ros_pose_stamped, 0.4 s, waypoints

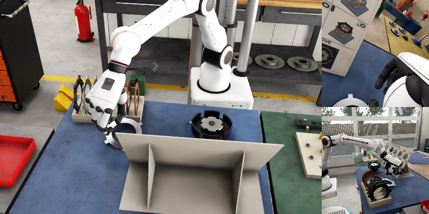R 659 -409 82, 2 -1 -100, 91 -40 2, 14, tips 24 40 153, 25 90 155, 8 62 104, -14 57 93, -30 56 84. Base. Camera 1537 -221 850, -79 -3 -61, -4 100 1
pose: {position: {x: 0.6591, y: -0.4093, z: 0.0820}, orientation: {x: 0.838, y: 0.546, z: 0.004, w: 0.011}}
gripper: {position: 0.0144}
thumb: {thumb_x: 0.0238, thumb_y: 0.0403, thumb_z: 0.1532}
index: {index_x: 0.0248, index_y: 0.0900, index_z: 0.1551}
middle: {middle_x: 0.0085, middle_y: 0.0618, middle_z: 0.1041}
ring: {ring_x: -0.0141, ring_y: 0.0573, ring_z: 0.0929}
little: {little_x: -0.0304, little_y: 0.0560, little_z: 0.0837}
base: {forward: 0.0000, left: 0.0000, turn_left: 0.000}

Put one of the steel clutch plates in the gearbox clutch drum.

pose: {position: {x: 0.6586, y: -0.4090, z: 0.0814}, orientation: {x: 0.838, y: 0.546, z: 0.003, w: 0.011}}
gripper: {position: 0.0174}
thumb: {thumb_x: 0.0238, thumb_y: 0.0393, thumb_z: 0.1542}
index: {index_x: 0.0242, index_y: 0.0944, index_z: 0.1566}
middle: {middle_x: 0.0085, middle_y: 0.0618, middle_z: 0.1051}
ring: {ring_x: -0.0141, ring_y: 0.0573, ring_z: 0.0939}
little: {little_x: -0.0296, little_y: 0.0549, little_z: 0.0844}
